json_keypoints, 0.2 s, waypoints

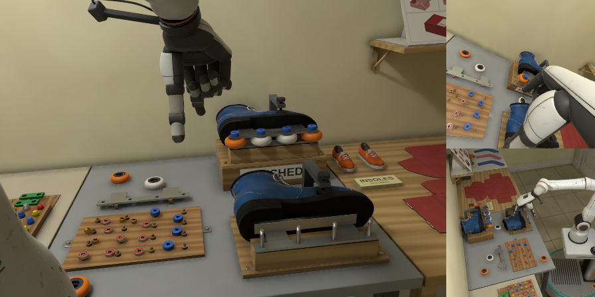R 539 10 302, 0 0 -100, 100 0 0, 97, tips 21 -16 175, 22 143 178, 9 62 106, -14 57 94, -31 56 85. Base. Camera -118 -193 516, 90 20 -38, 19 -98 -5
{"arm": {"points": [538.6, 10.2, 422.4, 480.1, 9.8, 302.4, 597.0, 9.7, 302.3], "thumb": [21.4, -15.7, 175.2], "index": [21.9, 143.2, 177.9], "middle": [8.5, 61.9, 105.7], "ring": [-13.8, 56.7, 93.7], "little": [-30.5, 55.5, 84.6]}, "base": [0.0, 0.0, 0.000]}

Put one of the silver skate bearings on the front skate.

{"arm": {"points": [538.4, 9.1, 422.4, 479.7, 9.1, 302.5, 596.9, 9.0, 302.4], "thumb": [21.2, -15.5, 175.3], "index": [21.8, 148.4, 175.9], "middle": [8.5, 61.4, 105.9], "ring": [-14.1, 56.7, 93.5], "little": [-29.9, 55.5, 85.2]}, "base": [-5.6, 32.8, 0.001]}
